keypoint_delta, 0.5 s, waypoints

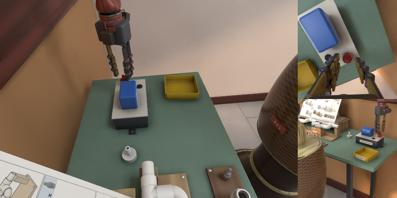R -116 350 503, 0 100 1, -94 0 33, 39. Camera 474, -4 70 71, 100 5 0

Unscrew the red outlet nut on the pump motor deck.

R502531500495501490504501509
